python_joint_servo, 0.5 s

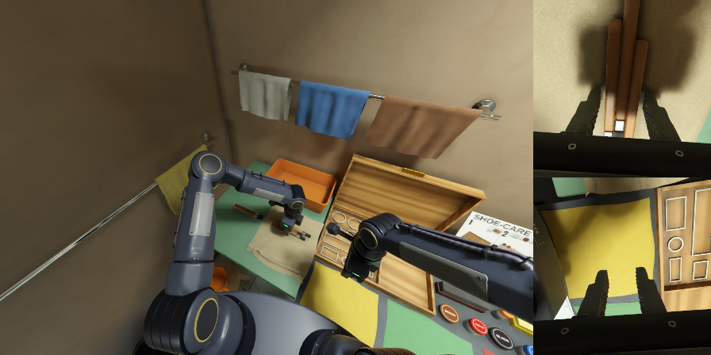R joints -14 6 4 133 -25 50 -37, 290 -166 167, 0 1 -100, 96 -30 0, 30. L joints 7 66 40 95 -69 61 -35, 462 25 16, 0 0 -100, 97 -26 0, 47. Torso joints 581. Base. Head 15 45. Camera 51 21 737, 68 18 -71, 26 -97 0
right.servo_j([-0.248, 0.104, 0.068, 2.325, -0.445, 0.870, -0.641])
right.gripper.move(0.030)
left.servo_j([0.114, 1.147, 0.697, 1.661, -1.210, 1.068, -0.616])
left.gripper.move(0.047)
torso.move(0.581)
base.move(0.000, 0.000, 0.000)
head.move(0.260, 0.787)

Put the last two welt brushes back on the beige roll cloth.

right.servo_j([-0.248, 0.103, 0.068, 2.324, -0.444, 0.871, -0.641])
left.servo_j([0.129, 1.113, 0.738, 1.668, -1.188, 1.110, -0.630])
left.gripper.move(0.048)
head.move(0.263, 0.786)
